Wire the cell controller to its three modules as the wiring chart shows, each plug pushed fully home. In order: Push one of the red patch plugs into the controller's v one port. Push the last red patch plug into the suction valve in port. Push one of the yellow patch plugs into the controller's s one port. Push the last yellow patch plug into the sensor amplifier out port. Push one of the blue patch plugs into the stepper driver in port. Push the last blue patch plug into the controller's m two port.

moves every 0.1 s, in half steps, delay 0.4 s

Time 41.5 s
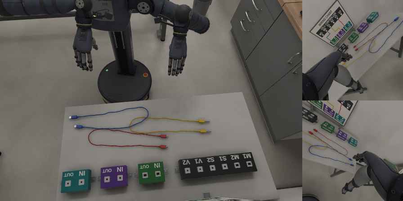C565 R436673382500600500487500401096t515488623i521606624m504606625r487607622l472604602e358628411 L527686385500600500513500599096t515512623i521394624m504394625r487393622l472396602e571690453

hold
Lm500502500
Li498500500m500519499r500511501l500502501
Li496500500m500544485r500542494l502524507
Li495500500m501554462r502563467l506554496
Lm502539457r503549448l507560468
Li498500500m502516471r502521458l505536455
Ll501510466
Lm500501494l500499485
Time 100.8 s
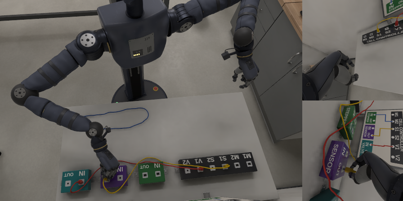C565 R452729260470562428591498460001t513536623i516560626m506545563r490543556l478542551e374673334 L604690360500600500443500582014t515474624i515433626m506456575r490460566l479461560e613640458

hold
hold
hold
R496514499
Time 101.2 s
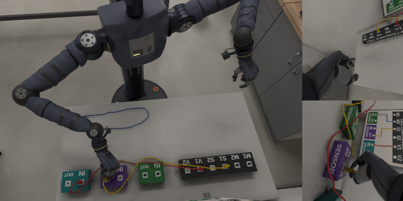C565 R452730260470562428591497459001t511536623i515560626m506545563r490543556l478542551e375674334 L604690360500600500443500582014t515474624i515433626m506456575r490460566l479461560e613640458

R498504499
R500498500
R500492500
R502492501
hold
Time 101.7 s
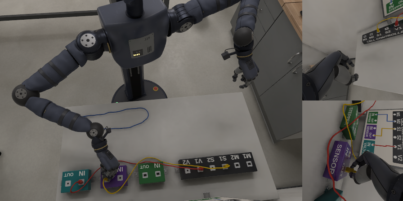C565 R452729260469563428591498459001t511536623i516560626m506545563r490543556l478542551e374674334 L604690359500600500443500582014t515474624i515433626m506456575r490460566l479461560e613640457

hold
R502498501t503520492i504478491
R502500501t499500500i500499500
Rt500499500i499502500
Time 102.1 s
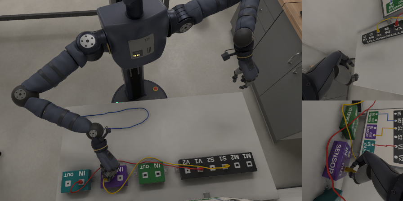C565 R452729260469564429591499459001t513536623i516560626m506545563r490543556l478542551e374673333 L603690359500600500443500582014t515474624i515433626m506456575r490460566l479461560e613640457

Rt499498500i497502500
Rt500497499i499503499
Rt501493500i499506499m500500502r500499502l500499501
Rt502494501i499505500m500497504r500497503l501497503
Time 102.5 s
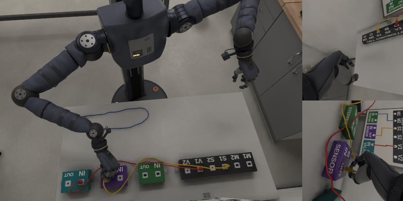C565 R452729260469563429591499459005t512533624i517562626m506545563r490543556l478542551e375673333 L603690359500600500443500582014t515474624i515433626m506456575r490460566l479461560e613640457

Ri499503500m500499509r500498506l500499503 L498500499
R506488515m500499507r500499504l501499505 L485504491498500503500
R513470533t501500500l501499504 L465510480496500505500
R514460544504504495500t501500500i500499500m500500502r500500502l501499504 L442516471495502509500
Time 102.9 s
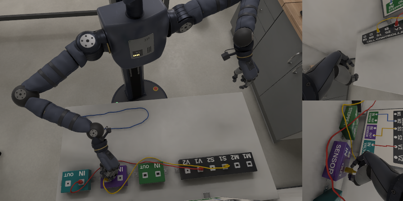C565 R452729260469563429591499459013t513528623i516567625m506544565r490541558l478540553e375673333 L603690359500600500443500582014t515474624i515433626m506456575r490460566l479461560e613640457

R515458547509512492500m500500502r500500502l500500502 L428520462493502512500
R514462541513518487500m500501502r500500502 L422522457490502513500
R512468534515522484500r500500502l500500501 L420522456490502513500
R510470530516524482500m500501501r500500502 L422522457492502514500
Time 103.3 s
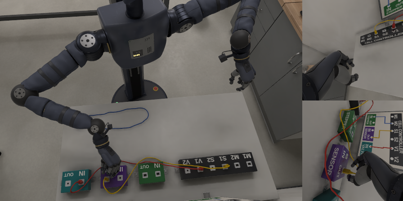C565 R455722268469565431590497457014t515526624i515568626m506542572r490540563l479539558e374672334 L594692354495600497444499583014t515474624i515433626m506456575r490460566l479461560e612634452

R508470529516524479500 L422522457492502514500
R505470529516524479500 L422522457490502513500
R501468528516524482500e504484495 L422522457490502513500e487494419
R495466526516524482500 L422522457492502514500e485502418
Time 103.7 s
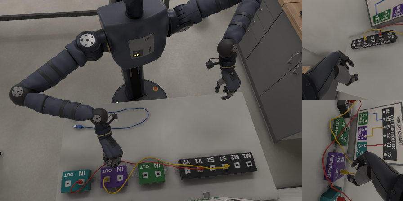C565 R457716276468576444581492442014t515526624i515567626m507543574r490540565l479539560e375671333 L577697344486599492445499583014t515474624i515433626m506456575r490460566l479461560e610624437

R492466524517524481500 L422522457492500514500
R485466519517526481500 L432520463491500511500
R479464517516526482500 L446516471493502510500
R478464516515524481500 L468508483
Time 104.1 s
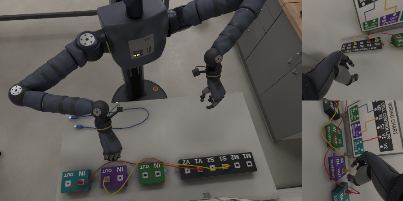C565 R457710282470586458570489429014t515526624i515567626m507543574r490540566l479539560e375668332 L561702336477597487446499584014t515474624i515433626m506456575r490460566l479461560e606621419

R476464515515524481500
R474464511516524482500
R473466509517524481500
R470468507516524479500
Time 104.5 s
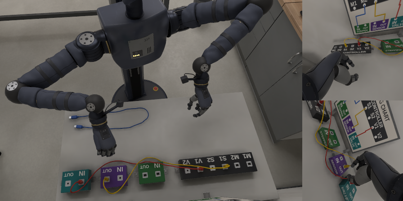C565 R454703286477594474553490416014t515526624i515567626m507543574r490540566l479539560e372665335 L549705329471594483447499585014t515474624i515433626m506456575r490460566l479461560e603622406

R468468506516524482500
R471472505515520484500
R476476505511518486500
R483484502507514490500
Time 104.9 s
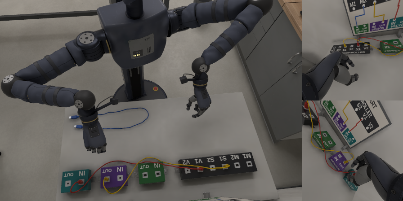C565 R448695289489599489535494407014t515526624i515567626m507543574r490540566l479539560e368663340 L549705329471594483447499585014t515474624i515433626m506456575r490460566l479461560e603622406

R489490501506508495500 L500500500
hold
R500498500501502498500
hold
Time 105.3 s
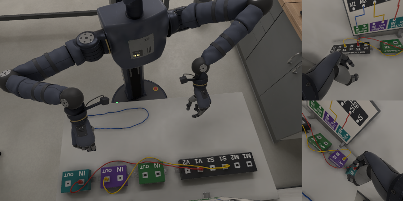C565 R443690290498600499522499402014t515526624i515567626m507543574r490540566l479539560e365662344 L549705329471594482447499585014t515474624i515433626m506456575r490460566l479461560e603622406

hold
hold
R500500500 B499500495
B498500484
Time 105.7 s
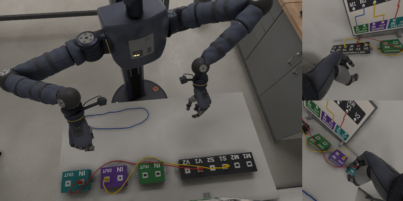C565 R443690290500600501520501402014t515526624i515567626m507543574r490540566l479539560e365662344 L549705329471594482447499585014t515474624i515433626m506456575r490460566l479461560e603622406

B497500469
R494500501 B495500456
L496500499 B494500446
B493500438
R499498502 B492501431
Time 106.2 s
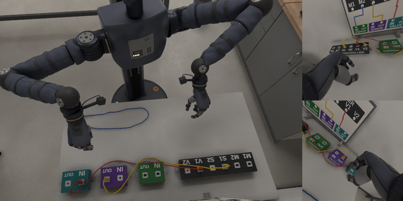C565 R438689292500600501517501401014t515526624i515567626m507543574r490540566l479539560e361662350 L546705327470594483449499586014t515474624i515433626m506456575r490460566l479461560e602622401

L499500502 B491501427
B491501426
L499498502 B492501428
B492501432
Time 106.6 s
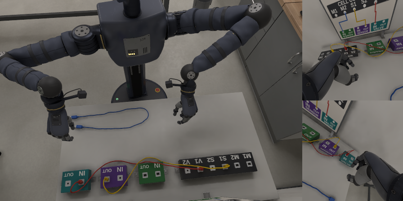C565 R414690304500600501500501400014t515526624i515567626m507543574r490540566l479539560e348662377 L526705320468594489465499594014t515474624i515433626m506456575r490460566l479461560e593622382

B493500439
B494500448
L503500500 B495500459
R503500500 B496500471
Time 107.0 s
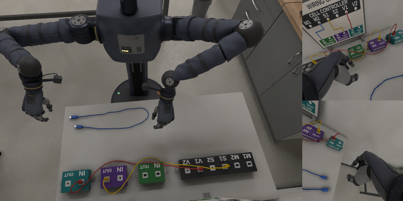C565 R386689325500600501477501403014t515526624i515567626m507543574r490540566l479539560e339662411 L499705316466594496487499599014t515474624i515433626m506456575r490460566l479461560e579622361

L503500500 B498500484
R504500495 L506500499
R504500495 L504502498
hold
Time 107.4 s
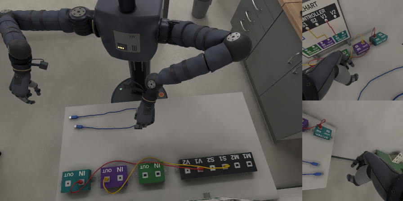C565 R372689342500600500463501407014t515526624i515567626m507543574r490540566l479539560e337662431 L482705317466594501501499600014t515474624i515433626m506456575r490460566l479461560e569622351

hold
L499498502
hold
hold
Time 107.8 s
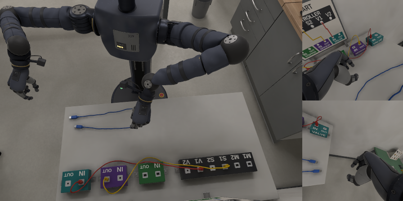C565 R371689344500600501462501408014t515526624i515567626m507543574r490540566l479539560e337662432 L480705317466594502503499600014t515474624i515433626m506456575r490460566l479461560e568622350

hold
hold
L507498498500498500500
L516494492500494500500
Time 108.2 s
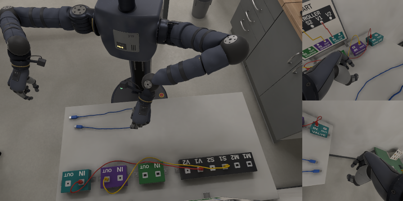C565 R370689344500600501462501408014t515526624i515567626m507543574r490540566l479539560e337662432 L480705317466594502503499600014t515474624i515433626m506456575r490460566l479461560e568622350

L528492486499490502500
L540490480500484503500
L551486476500480503500e534496528
L561482473499476504500e539496535
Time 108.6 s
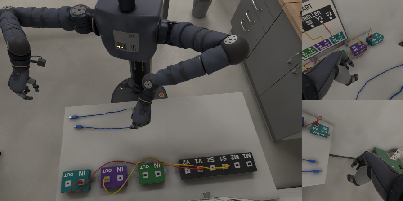C565 R370689344500600501462501408014t515526624i515567626m507543574r490540566l479539560e337662432 L481705316466594501502499600014t515474624i515433626m506456575r490460566l479461560e570622351

L569482475501474506500e547502541
L578484477503472510500e555510547
L584484479503468512500e557516551
L585486485505466514500e558524552
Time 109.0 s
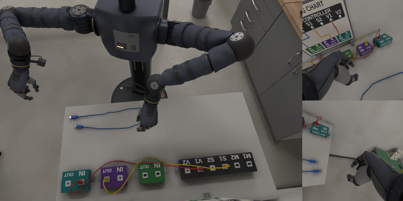C565 R371689344500600501462501408014t515526624i515567626m507543574r490540566l479539560e337662432 L493701311464593496487499599014t515474624i515433626m506456575r490460566l479461560e577622357

L584492492508464516500e559532555
L582498498510464520500e559544558
L575506504511466526500e558556559
L563514510514468528500e553566556
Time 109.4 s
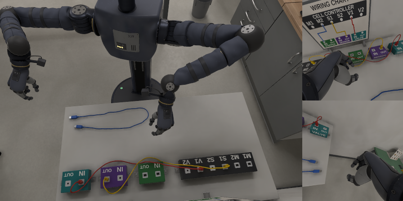C565 R371689344500600501462501408014t515526624i515567626m507543574r490540566l479539560e337662432 L508698307458590490467496594014t515474624i515433626m506456575r490460566l479461560e590626368

L548520517514470531500e545578550
L528526519516474535500e538592542
L511532519518480536500e528602532
L500538510514484534500e516606522
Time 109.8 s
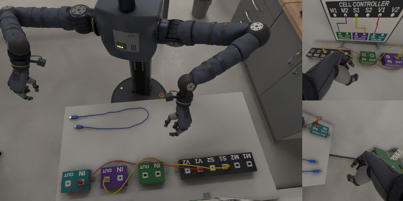C565 R371689344500600501462501408014t515526624i515567626m507543574r490540566l479539560e337662432 L525698306446583484446481582014t515474624i515433626m506456575r490460566l479461560e603638382

Re500500500 L491544498511488529500e505610509
L482550484506494522500e492616494
L469556474502498517500e479618481
L451558472500502513500e466614469
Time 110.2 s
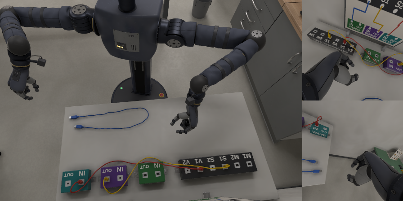C565 R371689344500600501462501408014t515526624i515567626m507543574r490540566l479539560e337662432 L529704310429568482441456568014t515474624i515433626m506456575r490460566l479461560e610661389

L427554474498508509500e453604453
L404548477497512508500e440596444
L385538482496518505500e429584435
L370528489494522501500e419570428
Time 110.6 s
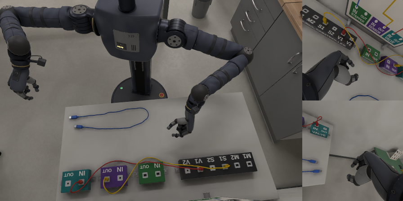C565 R371689344500600500462501408014t515526624i515567626m507543574r490540566l479539560e337662432 L523715306419556481447444563014t515474624i515433626m506456575r490460566l479461560e606686386

L361516494491524498500e413554423
L354506504488526496500e408538422
L353496514483528492500e404524424
L359488520482530491500e405510427
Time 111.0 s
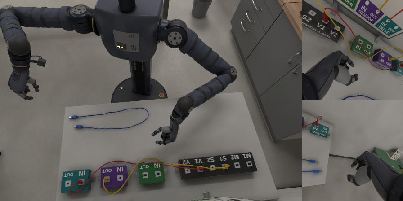C565 R371689344500600501462501408014t515526624i515567626m507543574r490540566l479539560e337662432 L501724302415552490457443570014t515474624i515433626m506456575r490460566l479461560e590705371

L365484525480530490500e406496433
L373480531477528487500e409486438
L384478537474526488500e410480446
L397480539474524488500e417476454
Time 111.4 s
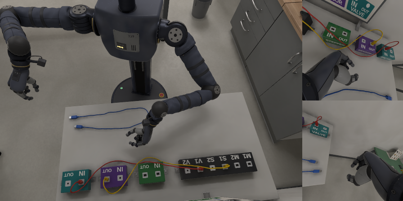C565 R371689344500600501462501408014t515526624i515567626m507543574r490540566l479539560e337662432 L469725304417555503471453583014t515474624i515433626m506456575r490460566l479461560e569711354

L408480538475524486500e424472462
L420482535477522487500e429470468
L433484534477518490500e439470474
L443486532479516491500e447472480
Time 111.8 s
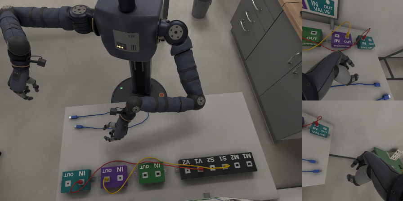C565 R370689344500600501462501408014t515526624i515567626m507543574r490540566l479539560e337662432 L442722311424564509487471595014t515474624i515433626m506456575r490460566l479461560e549706342

L455486526482512491500e454474485
L466490522485510493500e463478489
L475494516488508496500e473484492
L484496511492506497500e484488495
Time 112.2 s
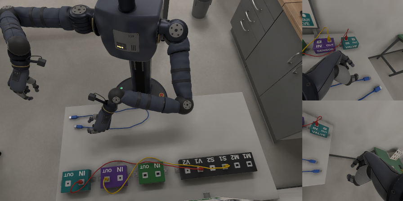C565 R370689344500600501462501408014t515526624i515567626m507543574r490540566l479539560e337662432 L424718319432573508501491600014t515474624i515433626m506456575r490460566l479461560e535700336

L494498505
hold
L500500500
hold
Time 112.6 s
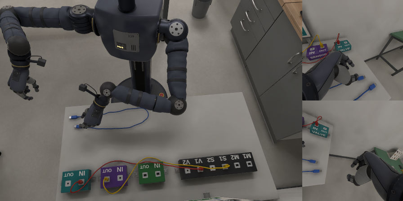C565 R370690344500600501462501408014t515526624i515567626m507543574r490540566l479539560e337662432 L418717322436576505507499600014t515474624i515433626m506456575r490460566l479461560e529696334

hold
L500520503
L500542503
L497562500
L493572500e498532516
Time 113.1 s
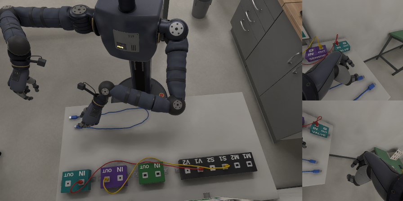C565 R370689344500600501462501408014t515526624i515567626m507543574r490540566l479539560e337662432 L417716323436577505508500600014t515474624i515433626m506456575r490460566l479461560e529696334

L489566501e495528514
L488552503e490524513
L490538503e491518511
L493522500
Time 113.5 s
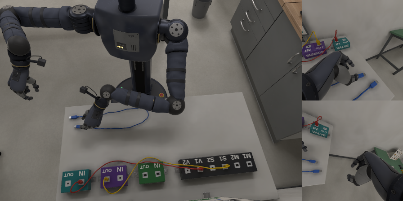C565 R371689344500600501462501408014t515526624i515567626m507543574r490540566l479539560e337662432 L417729323436577505508500600014t515474624i515433626m506456575r490460566l479461560e529702337

L497510500
L500504500
hold
hold
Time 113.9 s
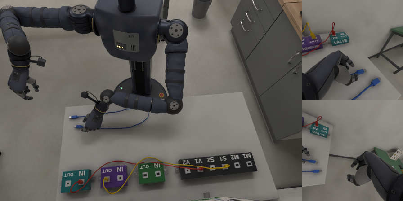C565 R370689344500600501462501408014t515526624i515567626m507543574r490540566l479539560e337662432 L414738323436577505508500600014t515474624i515433626m506456575r490460566l479461560e528706339

L494504501497500500500
L489512501
L480522503
L479528501500498500500
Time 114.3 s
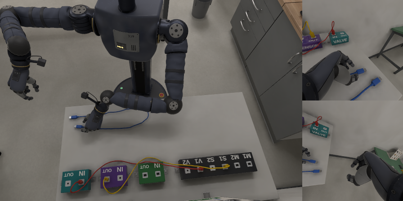C565 R370689344500600501462501408014t515526624i515567626m507543574r490540566l479539560e337662432 L414738323436577505508500600014t515474624i515433626m506456575r490460566l479461560e527707339

L484522501
L492512501t500496500i500505500
L497508500t500495500i500506500
L497504500i500506500
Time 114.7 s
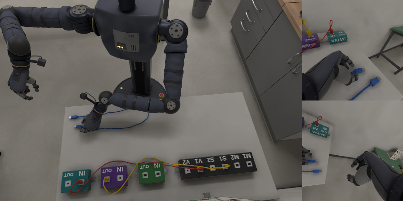C565 R370689344500600501462501408014t515526624i515567626m507543574r490540566l479539560e337662432 L410743323436577504507501600014t515474624i515433626m506456575r490460566l479461560e524709341

Lt500496500i501506500
Lt500496500i501506500
hold
Lt500496499i501506498m500500499l500500499
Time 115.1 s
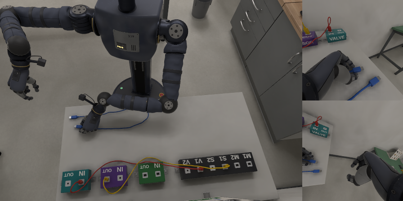C565 R371689344500600501462501408014t515526624i515567626m507543574r490540566l479539560e337662432 L409745324436577504507501600007t515470624i515438626m506456575r490460566l479461560e522710342

Lt500491497i501511496m500500497r500500498l501500497
Lt500490497r500500497
L500496500t500493498i501505498m500500497r500500497l501500497
L500476500495504496500m500500497r500500497e498478486
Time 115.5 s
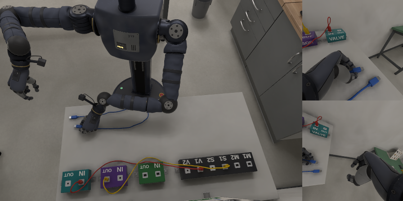C565 R371689344500600501462501408014t515526624i515567626m507543574r490540566l479539560e337662432 L409745323436577504507501600005t516469625i516441626m506456574r490460566l478461560e522710342

L503450500492508491500t500494498m500500497r500500497l500500498e497460475
L515432491487514485500i501506498m500500497r500500497l500500498e507444468
L529426482480518480500e520434465
L548434471477520477500i501507498m500500497r500499498l500499498e536432467
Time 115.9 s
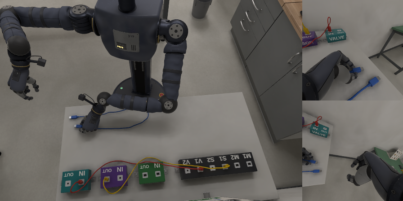C565 R371689344500600501462501408014t515526624i515567626m507543574r490540566l479539560e337662432 L409741323437578503509503600004t515468624i516441626m506456570r490460562l479461556e522708341

L560448465480520477500t501494499i500506498e549434472
L566460460480520477500r500498499l500499499e557438478
L569470460479520479500e562442485
L572476459479520479500
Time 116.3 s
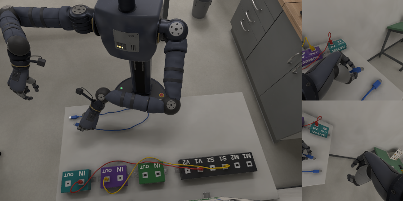C565 R370689344500600501462501408014t515526624i515567626m507543574r490540566l479539560e337662432 L416728320448586499521513597004t515469624i516442625m506456567r490460559l479460554e526695334

L572478459477520477500
L572478459478520476500
L572480459480520477500
L572480459479520479500e565452510
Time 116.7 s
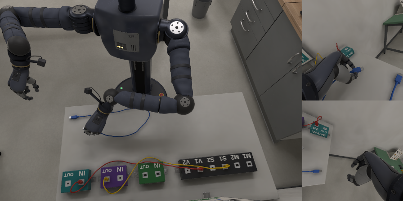C565 R370690344500600501462501408014t515526624i515567626m507543574r490540566l479539560e337662432 L431721311463593492538523589004t515469624i516442625m506456566r490458558l478460553e540683330

L573480458479520479500
L573480458480520477500
L573480460480520477500
L572480459479520479500
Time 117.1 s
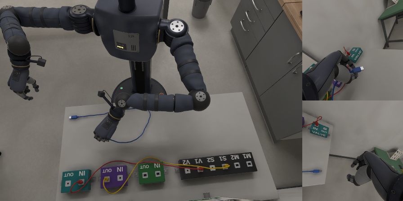C565 R371690344500600501462501408014t515526624i515567626m507543574r490540566l479539560e337662432 L450716300479595479558530576005t516469624i516442625m506456566r490458558l478460553e554673332

L572482459479520479500e549464525
L573480460478520476500e548462527
L573480460478520476500e548464529
L573482458479520479500
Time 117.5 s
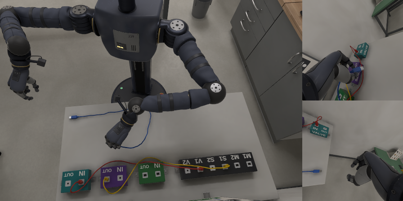C565 R371689344500600501462501408014t515526624i515567626m507543574r490540566l479539560e337662432 L464713292490594467572530563005t516469624i516442625m506456566r490458558l478460553e566665336

L573482458479520479500
L574482459480520477500
L574486459480520477500
L574496459477520477500e531480529
